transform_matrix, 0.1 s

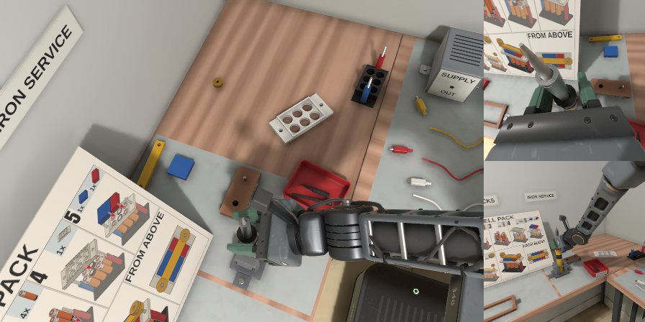R 585 5 174, 86 18 -47, 20 -98 -1, 44. Camera 480 141 828, 21 -36 -91, -94 -34 -8
matrix: 0.461 0.203 0.864 0.585 0.090 -0.979 0.183 0.005 0.883 -0.006 -0.469 0.174; gripper: 0.044

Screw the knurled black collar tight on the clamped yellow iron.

matrix: 0.436 0.359 0.825 0.585 0.167 -0.933 0.318 0.006 0.884 -0.001 -0.467 0.175
